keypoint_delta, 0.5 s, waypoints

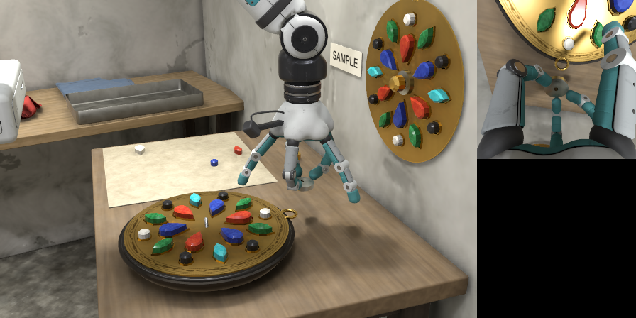R 99 368 783, 1 100 1, 42 -1 91, 35, tips 0 -26 133, 98 -32 140, 14 21 132, -15 21 133, -97 -31 141. Base. Camera 470, -1 38 93, 100 3 0

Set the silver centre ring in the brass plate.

R368516467520499509474500489t500506497i491503504m497496497r502497497l508503504 B500501500
